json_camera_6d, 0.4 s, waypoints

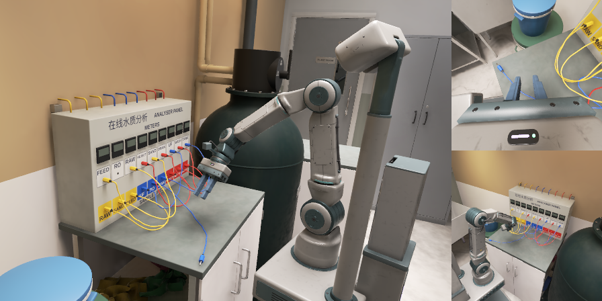R -87 149 1070, -48 84 -25, -74 -24 63, 25. Base. Camera 605, 7 -96 -28
{"arm": {"position": [-0.087, 0.149, 1.070], "rotation": [-0.472, -0.485, -0.736, -0.739, -0.237, 0.631], "gripper": 0.025}, "base": [0.000, 0.000, 0.000]}

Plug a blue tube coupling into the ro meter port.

{"arm": {"position": [-0.067, 0.236, 0.988], "rotation": [-0.169, -0.421, -0.891, -0.959, -0.140, 0.248], "gripper": 0.025}, "base": [0.000, 0.000, 0.000]}
